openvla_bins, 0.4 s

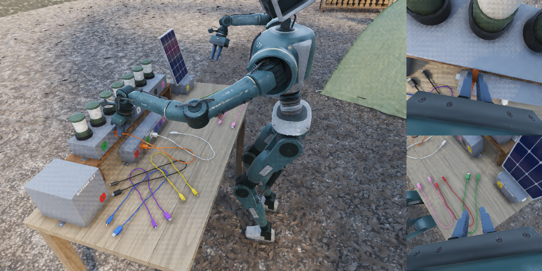R 67 -462 1565, -28 92 26, -74 -39 55, 26. L -360 -16 1153, -31 68 66, 32 -58 75, 12. Base. Camera 813, -5 -79 -61

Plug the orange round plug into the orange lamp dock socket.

128 128 128 128 128 128 59 126 128 128 127 126 129 0 128 128 128
